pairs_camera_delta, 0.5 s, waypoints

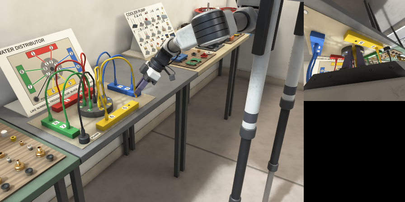R -62 -45 1250, -60 74 30, 18 50 -85, 12. Base. Camera 641, -2 -88 -47

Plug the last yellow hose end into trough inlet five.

position x=-29 y=+20 z=-4 rotation rx=-3.1 ry=+1.3 rz=+7.9 grip=-12 | base forward=+0 left=+0 turn_left=+0.0
